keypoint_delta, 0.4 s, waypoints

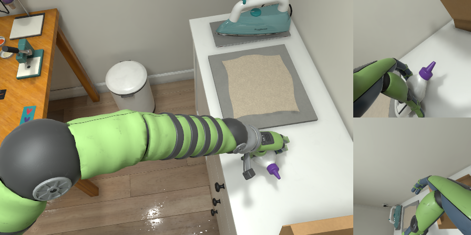R 213 409 28, -16 16 97, 94 34 10, 118, tips 15 -28 141, 23 110 144, 6 110 144. L 184 764 301, 1 99 14, -97 5 -24, 70, tips 14 5 146, 23 -79 144, 6 -81 144. Camera 825, -7 87 49, 100 8 0

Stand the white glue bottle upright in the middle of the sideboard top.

R500500500499500501499500501 L508470535541497417508498428t500473503i498522495m500515496
